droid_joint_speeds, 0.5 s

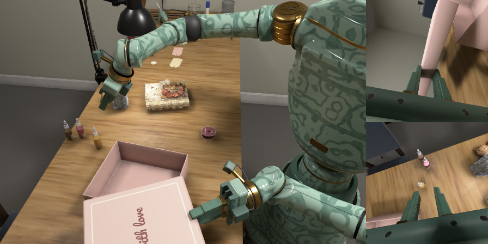R joints 81 58 -66 84 83 -105 -74, 612 -488 185, 33 -38 -86, -77 -64 -2, 29. L joints 69 17 -94 92 -11 -77 -147, 626 -18 145, 97 -24 -5, -5 0 -100, 24. Torso joints 261. Camera 867 258 746, -45 -61 -65, -80 60 -1

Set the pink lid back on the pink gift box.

[0.00, 0.05, 0.01, 0.09, 0.03, -0.02, 0.03, 0.73, 0.00, 0.00, 0.00, 0.00, 0.00, 0.00, 0.00, 1.00, 0.000]
